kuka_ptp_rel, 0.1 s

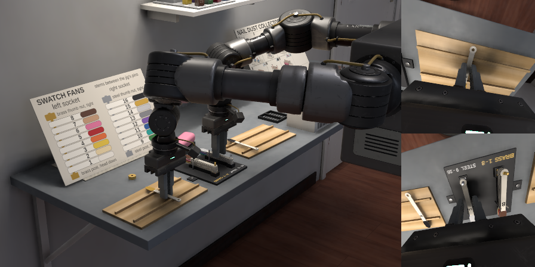R joints 92 -3 -111 62 -72 11 160, 587 -28 45, 0 0 -100, 5 100 0, 21. L joints 94 25 -116 84 -66 6 147, 573 238 26, 0 0 -100, 5 100 0, 9. Torso joints 689. Base. Camera -304 1290 743, 55 -75 -37, -81 -59 0

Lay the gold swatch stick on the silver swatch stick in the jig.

R: PTP_REL {A1 0.46, A2 0.13, A3 0.30, A4 0.36, A5 -0.39, A6 0.18, A7 0.14}
L: PTP_REL {A1 0.39, A2 0.11, A3 0.17, A4 0.30, A5 -0.34, A6 0.18, A7 0.14}
L: GRIP(0.3)
